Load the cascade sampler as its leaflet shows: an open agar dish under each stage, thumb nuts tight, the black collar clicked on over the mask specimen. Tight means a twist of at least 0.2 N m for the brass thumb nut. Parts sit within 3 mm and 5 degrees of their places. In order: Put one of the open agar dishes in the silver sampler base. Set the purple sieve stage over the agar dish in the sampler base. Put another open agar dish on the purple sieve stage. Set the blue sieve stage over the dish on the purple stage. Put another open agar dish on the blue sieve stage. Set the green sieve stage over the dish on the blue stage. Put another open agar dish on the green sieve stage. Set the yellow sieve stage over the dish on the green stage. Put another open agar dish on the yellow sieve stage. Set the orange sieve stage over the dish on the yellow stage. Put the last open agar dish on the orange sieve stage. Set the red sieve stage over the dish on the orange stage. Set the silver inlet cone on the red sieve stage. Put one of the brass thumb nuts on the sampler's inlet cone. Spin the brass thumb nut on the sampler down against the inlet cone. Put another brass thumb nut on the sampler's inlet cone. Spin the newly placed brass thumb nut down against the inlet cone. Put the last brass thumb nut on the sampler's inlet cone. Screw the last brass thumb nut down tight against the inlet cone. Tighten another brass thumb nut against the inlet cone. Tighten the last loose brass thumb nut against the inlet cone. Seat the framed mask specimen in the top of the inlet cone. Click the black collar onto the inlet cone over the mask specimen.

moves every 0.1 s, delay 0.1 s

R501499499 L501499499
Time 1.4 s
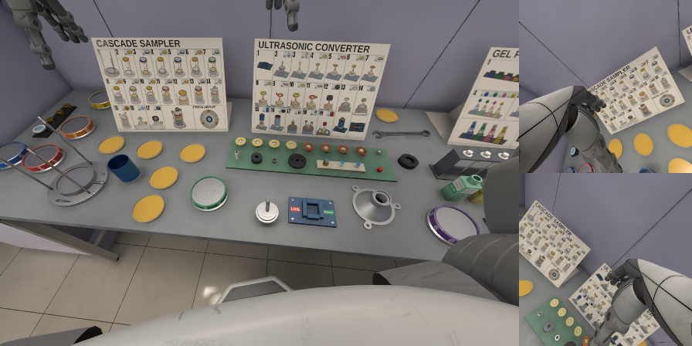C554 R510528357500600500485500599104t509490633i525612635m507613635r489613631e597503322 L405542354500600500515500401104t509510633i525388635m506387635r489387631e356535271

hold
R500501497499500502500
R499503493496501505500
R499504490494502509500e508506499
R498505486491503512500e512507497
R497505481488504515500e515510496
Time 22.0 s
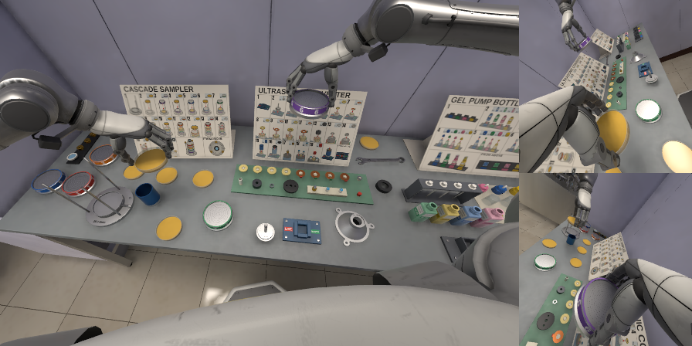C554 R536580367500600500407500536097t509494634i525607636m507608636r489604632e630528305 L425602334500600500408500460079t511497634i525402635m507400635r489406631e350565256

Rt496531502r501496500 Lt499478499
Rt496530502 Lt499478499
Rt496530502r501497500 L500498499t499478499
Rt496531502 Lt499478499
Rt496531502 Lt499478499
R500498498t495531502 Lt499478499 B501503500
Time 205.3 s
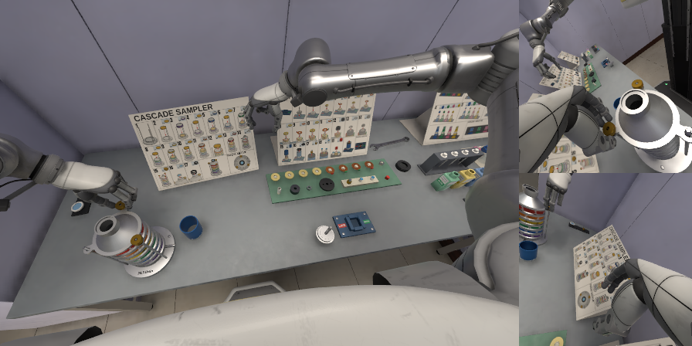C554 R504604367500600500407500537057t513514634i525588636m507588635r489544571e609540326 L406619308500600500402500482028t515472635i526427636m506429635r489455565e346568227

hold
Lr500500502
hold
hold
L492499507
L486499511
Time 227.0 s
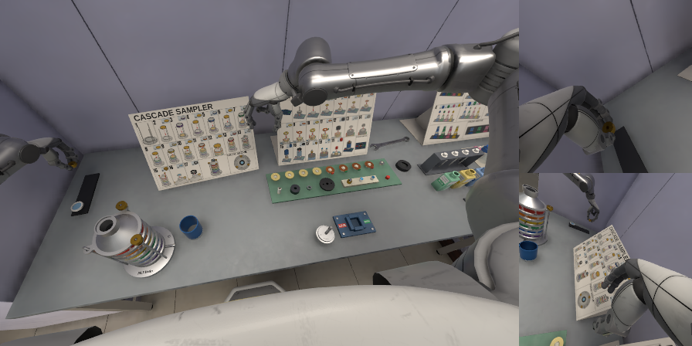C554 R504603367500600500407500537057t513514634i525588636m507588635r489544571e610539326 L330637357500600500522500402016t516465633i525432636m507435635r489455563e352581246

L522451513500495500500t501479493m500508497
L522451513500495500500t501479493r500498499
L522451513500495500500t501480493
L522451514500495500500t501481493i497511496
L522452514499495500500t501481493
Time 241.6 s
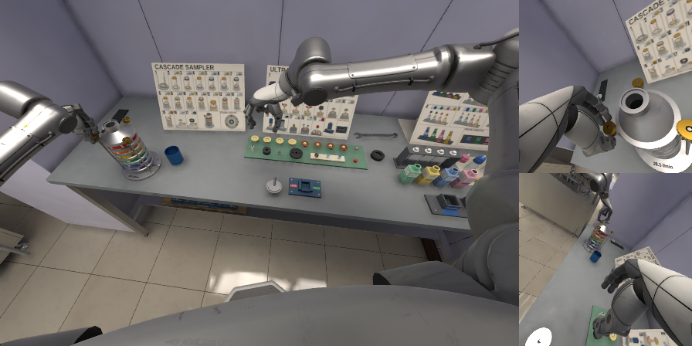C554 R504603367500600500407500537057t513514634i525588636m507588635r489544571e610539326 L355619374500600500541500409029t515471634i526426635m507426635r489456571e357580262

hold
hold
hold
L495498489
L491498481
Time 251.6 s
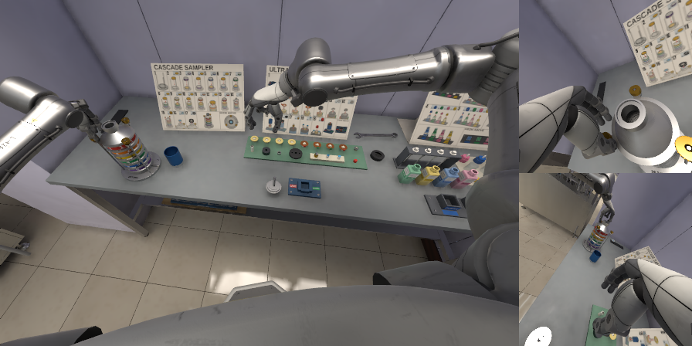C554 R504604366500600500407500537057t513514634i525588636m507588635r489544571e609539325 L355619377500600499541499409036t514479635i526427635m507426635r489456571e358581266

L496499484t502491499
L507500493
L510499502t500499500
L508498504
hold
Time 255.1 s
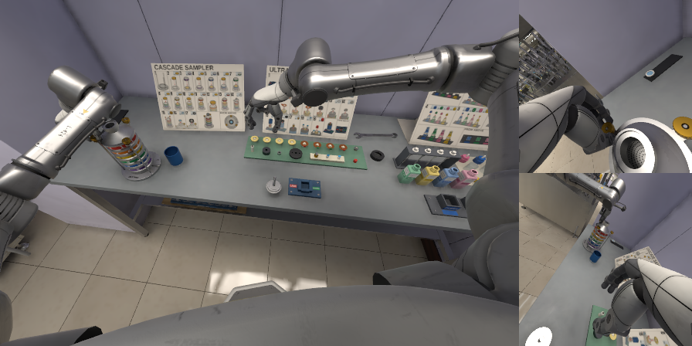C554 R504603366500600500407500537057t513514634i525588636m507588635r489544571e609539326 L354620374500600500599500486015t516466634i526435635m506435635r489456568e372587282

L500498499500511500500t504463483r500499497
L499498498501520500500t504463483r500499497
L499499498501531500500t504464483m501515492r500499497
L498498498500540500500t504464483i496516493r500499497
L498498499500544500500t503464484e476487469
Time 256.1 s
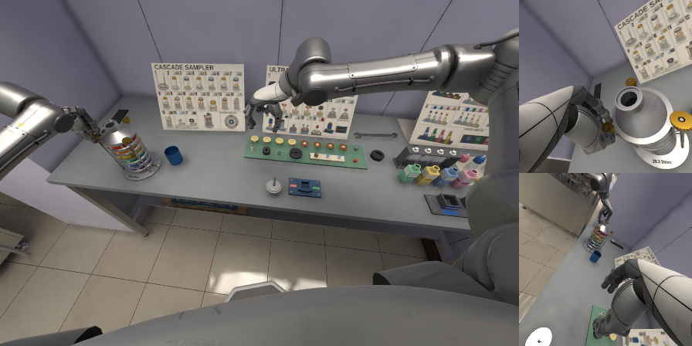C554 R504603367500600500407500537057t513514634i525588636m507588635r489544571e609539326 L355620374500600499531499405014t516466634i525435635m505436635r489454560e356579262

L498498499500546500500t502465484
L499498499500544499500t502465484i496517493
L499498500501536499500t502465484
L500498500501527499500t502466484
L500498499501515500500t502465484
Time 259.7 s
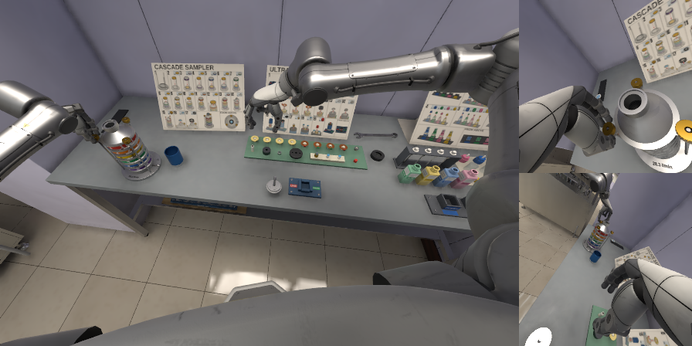C554 R504603367500600500407500537057t513514634i525588636m507588635r489544571e610539326 L354620374500600499541500409020t515469634i526432636m507432635r489456571e356578262

Lt500503500i500501500m500504500
Lt501486495i499509497m500506496r500500499
Lt503473489i497515494m499512493r500500497
Lt504463484i497519493m499515492
L501498499500501500500t504463484i497519493r500500497
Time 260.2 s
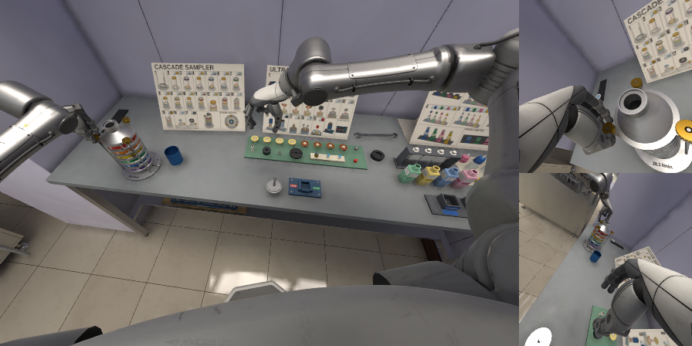C554 R504603367500600500407500537057t513514634i525588636m507588635r489544571e610539326 L354620374500600499541499409015t516467634i526434635m506437634r489456569e356578262

L501498499500502500500t504463483i496520492m499515493r500500497
L501498500500504500500t504464484r500500497
L501498500500509500500t504464484r500499497
L500498499500515500500t504463483r500499497
L500498499500523500500t504463483m501513493r500499497
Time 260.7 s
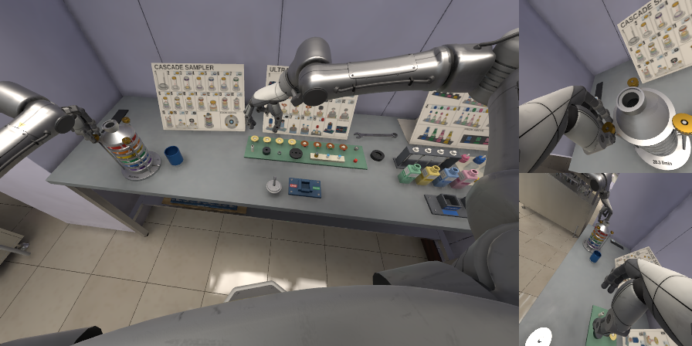C554 R504603367500600500407500537057t513514634i525588636m507588635r489544571e610539326 L355620374500600499531499405014t516466634i525434636m505438634r489455564e355577262

L500498499501529500500t504464484r500499497
L500498500501532500500t503465484
L500498500500533500500t503465484r500499498
L500498499500534500500t503464484r500499499
L500498499500533499500t503465484
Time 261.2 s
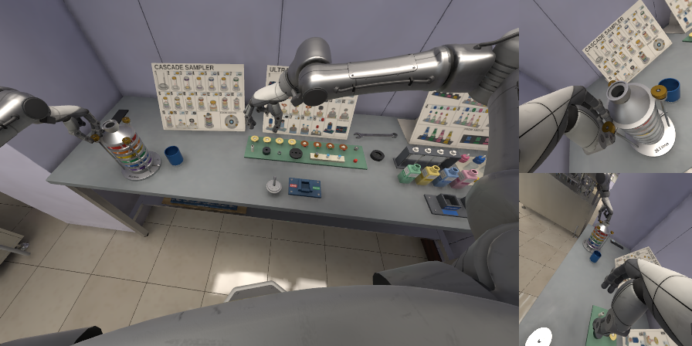C554 R504603367500600500407500537057t513514634i525588636m507588635r489544571e610539326 L354620374499600499484499401014t516466634i525434636m506437634r489454560e354572262

L501498500500527499500t503465484i497521491
L501498499500520500500t503465484
L501498499500511500500t503465484
Lt503465484
Lt502465484
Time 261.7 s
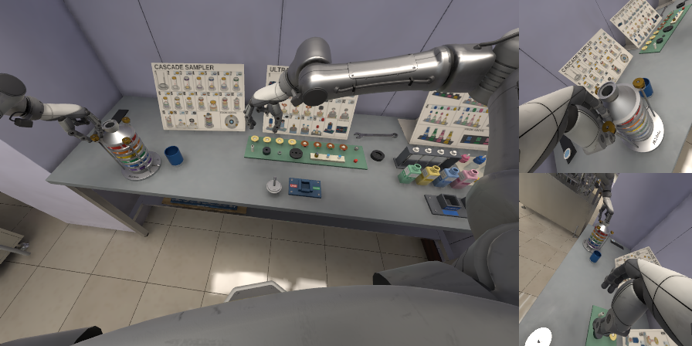C554 R504603367500600500407500537057t513514634i525588636m507588635r489544571e610539326 L354620374500600500445500416014t516465634i526433636m506437634r489453560e357570269

L501498499500501501500t502465484i496522491
Lt502465484
Lt501473489i497516494m500511495
L501498499500497500500t500491497i499506498m500504498
L501497499500493500500t500501500i500499500m500499500
L501497499500488500500
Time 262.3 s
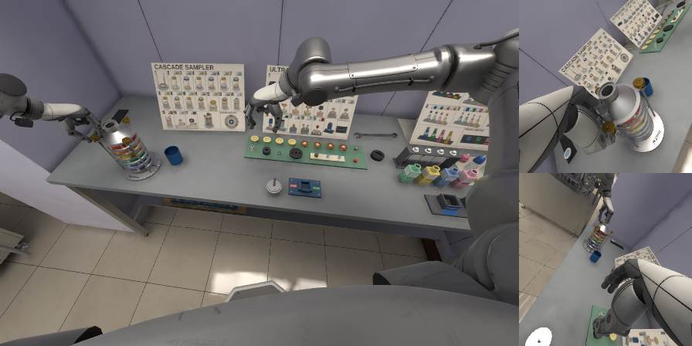C554 R504603367500600500407500537057t513514634i525588636m507588635r489544571e610539326 L354620374500600500447500415014t516466634i526433636m505437634r489453560e357570269

L501496499500484500500i500499500m500499500
L501495499500482500500t500500499e496497491
L502495498500481500500t500502500i499498500m500497500
L502497498500481500500t499505500i499494500m500493500r500501503
L502499499501482500500m501492500r500501505
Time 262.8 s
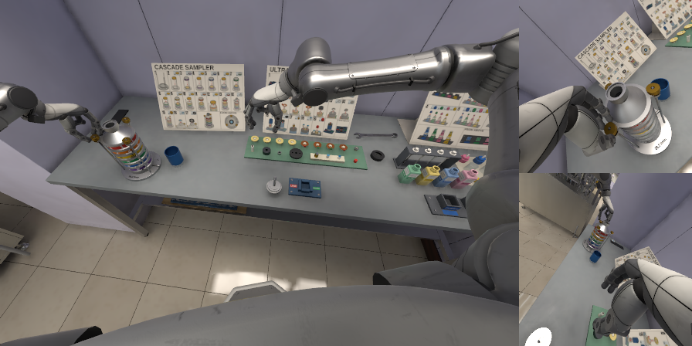C554 R504603367500600500407500537057t513514634i525588636m507588635r489544571e610539326 L354618374500600499474499404020t515468634i526430636m505435635r489453560e354569263

L501498500501482501500i500497499r500501506
L501498499500481501500t500501500r500501506
L502499498500475500500i500501500r500501505
L502500498500470500500r500502504
L502499499500473500500r500501503
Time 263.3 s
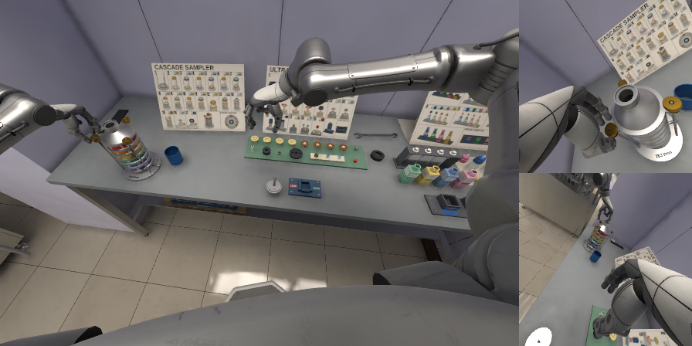C554 R504603367500600500407500537057t513514634i525588636m507588635r489544571e610539326 L354618374500600499506499400030t515473634i526426635m506427635r489455568e353572260

L502499500500480500500
L501499500500489501500
L501499499500496501500
hold
hold
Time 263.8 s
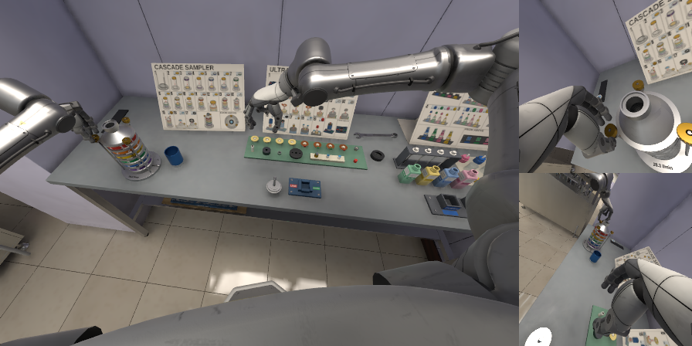C554 R504603367500600500407500537057t513514634i525588636m507588635r489544571e610539326 L354618374500600500541500409030t515473634i526426636m506427635r489456571e355575262

hold
hold
L502502499t500497501i500504500m500502501
L503504499t501494501i500508500m500506501
L502503498t501491500m500509500
Lt501494500i500506500m500506500
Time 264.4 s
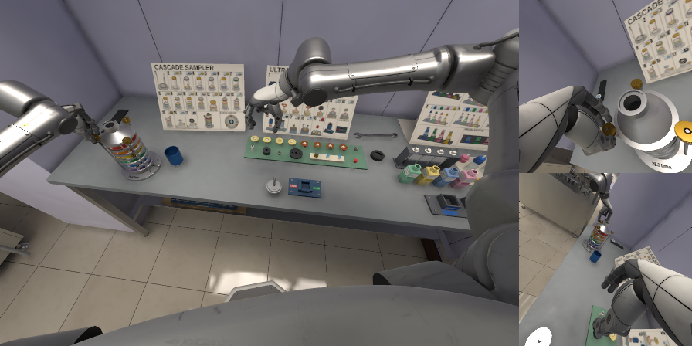C554 R504603367500600500407500537057t513514634i525588636m507588635r489544571e610539326 L355620374500600499541499409022t515469635i526432636m506431636r489456571e355576262

L501499499501500500500t500499500i500501500m500505500
L501499499t501486495i498508497m500506497r500500499
Lt503471489i497515495m500512494r500500497
Lt504466486i497517493m500514492
Lt503473490i498514495m500511495r500500497
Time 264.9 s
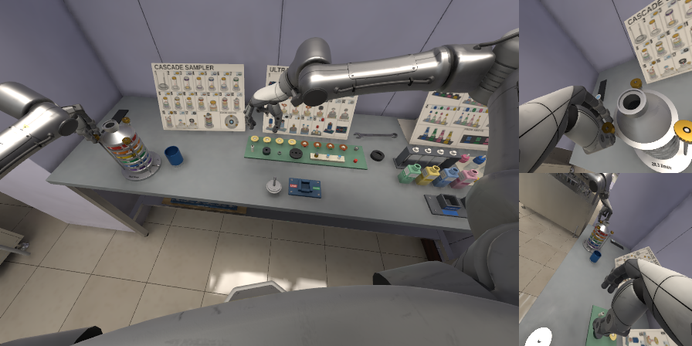C554 R504603367500600500407500537057t513514634i525588636m507588635r489544571e610539326 L355620374500600500541500409015t516466634i526434636m507435635r489456569e355576261

Lt503474490r500500497
Lt503474490m499511495r500500497
Lt503473490r500500497
Lt503474490r500499497
Lt503474490r500499497
Lt503474490r500499497
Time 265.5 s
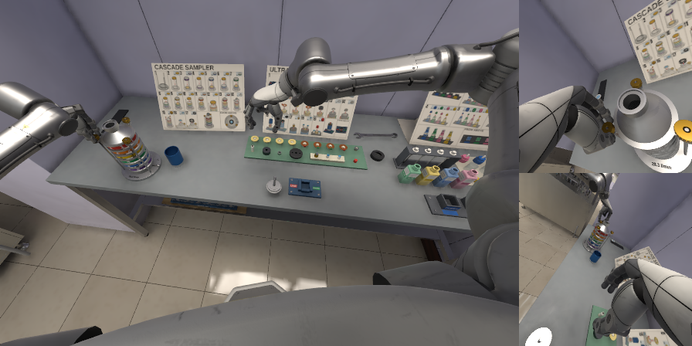C554 R504603367500600500407500537057t513514634i525588636m507588635r489544571e610539326 L355620374500600500541500409015t516466634i527435635m507435635r489456564e355576261

L501498499500501500500t503474490
L501498499500502500500t503474490r500499498
L501498500500504500500t503474490
L501498500500509501500t503474490r500498499
L501498499500515501500t503472489m500512494
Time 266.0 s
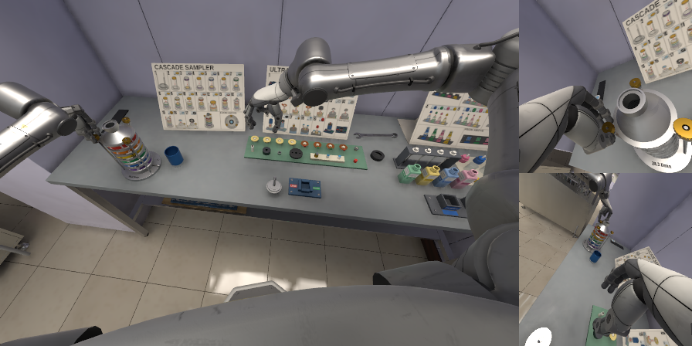C554 R504603367500600500407500537057t513514634i525588636m507588635r489544571e610539326 L355620374500600500538500408015t516466634i527435635m506435635r489454560e355576261

L501498499500523500500t503468487i496515494m500513493
L501498499500530499500t504465485i496517493m499515492
L501498500501533500500t504464483i496519492m499515492
L501498500501534500500t504464483
L501498500500534500500t504464483m501514493
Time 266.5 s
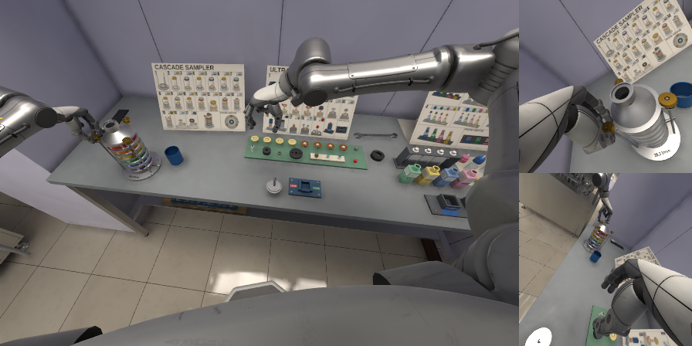C554 R504603367500600500407500537057t513514634i525588636m507588635r489544571e610539326 L355620374500600500496500400014t516465634i526434635m505436634r489453560e353571260

L501498500500533500500t504465484i497520492
L501498500500527500500t504465484
L503498500500520499500t503465484
L505497498500511500500t503465484i495522491m500510495
Lt503466484m500508496
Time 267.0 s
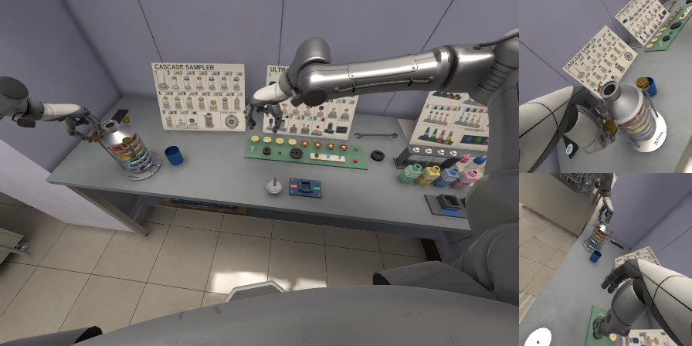C554 R504603366500600500407500537057t513514634i525588636m507588635r489544571e610539325 L354620374500600501447501415012t516464634i527433636m506440633r489453560e357569268

L505498497499501500500t503466484
Lt503466484m500507496
Lt503466485
Lt502474490i496517494m500505497
L505497497500497500500t500491497i499506498m500502499
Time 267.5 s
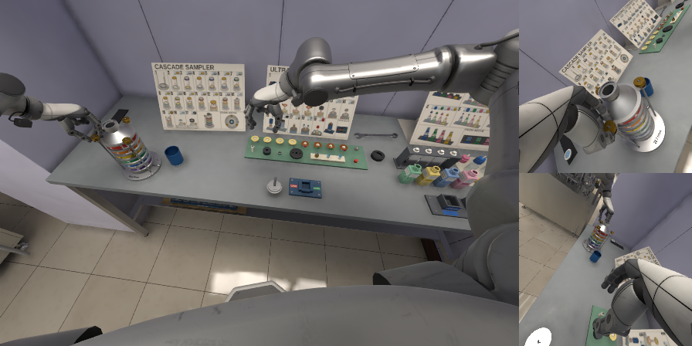C554 R505603366500600500407500537057t513514634i525588636m507588635r489544571e611539325 L354620374500600500445500417012t516464634i527433636m506440633r489453560e357569268

L505497497500492500500t500501500i501500500m500499500
L504497498499487500500i501500500
L504496498499483500500i500499500
L504495497500482500500t500499500m500500499
L504493497500482500500t500501499i500497500m500498499
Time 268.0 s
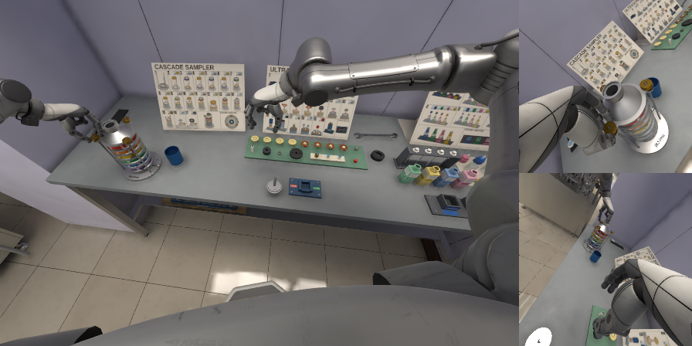C554 R505603366500600500407500537057t513514634i525588636m507588635r489544571e610539325 L354620374500600500457500410017t516468634i527432636m506438634r489453560e355569265

L504485499500488500500t499504499i499494500m500493500r500502503e497491497
L503476499t499508499i499492500m501487500r500503507e498487501
L502465499500498500500t499507500m501488501r500503507
L503458498500496500500t499503501i499498500m500494501r500501506
L512458497500490500500r500500504
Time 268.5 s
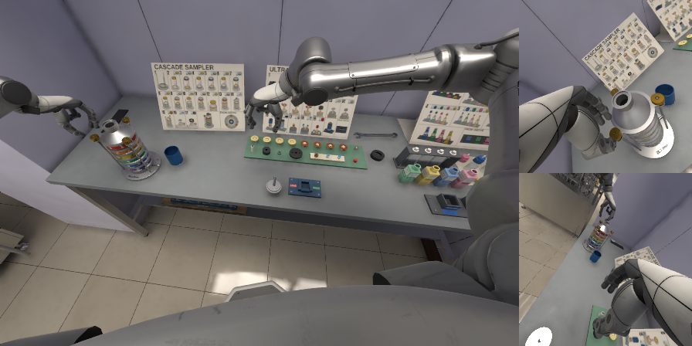C554 R504603367500600500407500537057t513514634i525588636m507588635r489544571e610539326 L355610374500600500477500403035t514475633i526423636m507424634r489456566e352563262

L522465496500485500500m500501501r500500503
L534478495500483500500
L541491494500482500500r500500501
L544499494500482500500
L543503495500483500500
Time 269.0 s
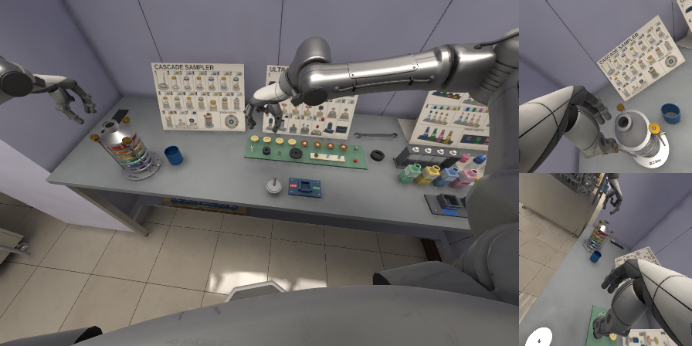C554 R504603367500600500407500537057t513514634i525588636m507588635r489544571e610539326 L367595372500600500503500400036t514475634i525423636m507423636r489456571e351558260

L537514495500483500500
L529526496500484500500
L517537497499490500500
L507541498499496500500
L501536498
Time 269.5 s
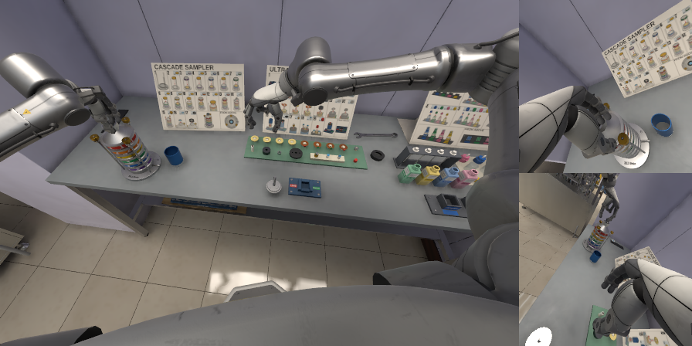C554 R504603367500600500407500537057t513514634i525588636m507588635r489544571e609539326 L384606370500600500531500405036t514475634i525423636m507424636r489456571e354568265

L500526498
L500513499
hold
L501499499
hold
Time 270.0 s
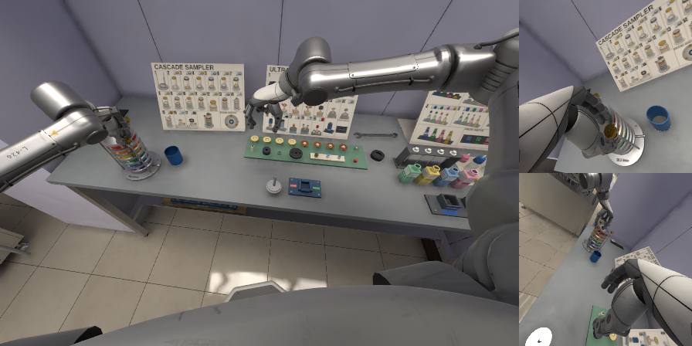C554 R504603367500600500407500537057t513514634i525588636m507588635r489544571e609539326 L384617370500600500531500405036t514475634i525423636m507424636r489456571e356574264

hold
L501501498501500499500t500497500i500503500m500502500
L501503498t501494500i500507500m500506500
L501504498t501491500i500509500m500509500
L501503499t502490500i500508500m500510500
Lt501496500i500507500m500506500
